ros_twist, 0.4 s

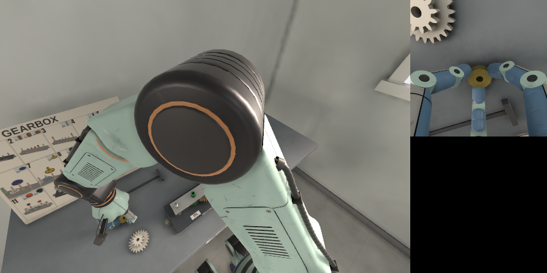R 356 262 16, 0 1 -100, 83 55 1, 23, tips 0 -19 146, 18 10 146, -17 10 146. Base. Camera 46 161 569, 58 -43 -69, -60 -80 0

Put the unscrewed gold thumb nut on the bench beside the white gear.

twist: {linear: {x: 0.000, y: 0.000, z: 0.000}, angular: {x: 0.00, y: 0.00, z: 0.00}}
gripper: {position: 0.033}
thumb: {thumb_x: -0.003, thumb_y: -0.037, thumb_z: 0.011}
index: {index_x: 0.046, index_y: 0.024, index_z: 0.018}
middle: {middle_x: -0.039, middle_y: 0.021, middle_z: 0.014}
cmd_vel: {linear: {x: 0.000, y: 0.000}, angular: {z: 0.000}}
